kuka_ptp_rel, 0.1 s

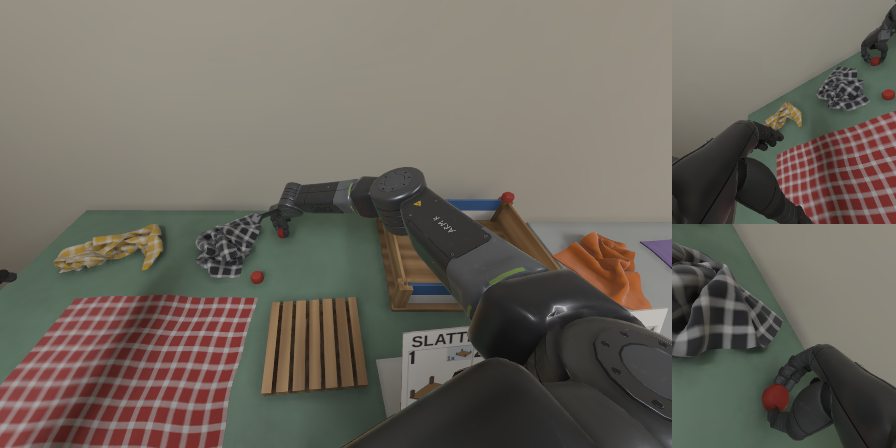R joints 79 15 -110 49 70 -34 43, 664 -113 22, 0 0 -100, 98 17 0, 29, tips 15 23 125, 24 66 126, 6 66 125, -10 40 64, -21 39 58. L joints 77 82 -56 123 81 -76 31, 401 339 313, 0 0 -100, -98 17 0, 96, tips 15 12 123, 21 -106 124, 4 -106 125, -13 -107 122, -28 -104 102. Torso joints 392. Base. Head -25 45. Camera 66 -32 626, 64 -30 -71, -42 -91 0

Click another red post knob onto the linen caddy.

R: GRIP(13.5)
R: SET_thumb({thumb_x 0.7, thumb_y 1.0, thumb_z 0.0})
R: SET_index({index_x 0.5, index_y -1.8, index_z 0.0})
R: SET_middle({middle_x -0.8, middle_y -1.2, middle_z -0.7})
R: SET_ring({ring_x 0.0, ring_y 0.0, ring_z -1.6})
